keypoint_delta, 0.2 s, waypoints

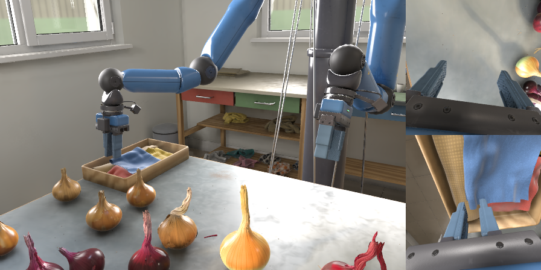R -293 383 1026, -7 99 -10, 85 0 -53, 24. L 282 309 772, -23 93 -30, -56 -38 -74, 90. Base. Camera 452, -1 31 95, 100 3 0

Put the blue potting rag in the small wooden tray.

R501490501500501500500501500 L500500500 B500500500
